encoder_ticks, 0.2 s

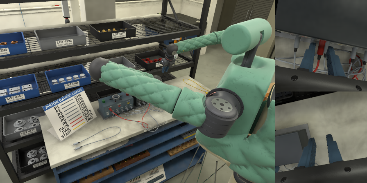R joints 112 72 -120 125 -105 75 -103, 656 -414 211, 24 -9 -97, -37 -93 -1, 23. L joints 99 11 -119 114 -123 59 -86, 646 -157 86, 39 -17 -90, -38 -92 1, 24. Torso joints 790. Camera -20 901 957, 49 -68 -55, -80 -60 3
3320,2872,685,3473,850,2896,872,23,3170,2178,689,3346,646,2721,1068,24,790

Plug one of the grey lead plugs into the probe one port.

3320,2871,685,3473,850,2896,872,23,3173,2179,691,3350,649,2723,1069,24,790
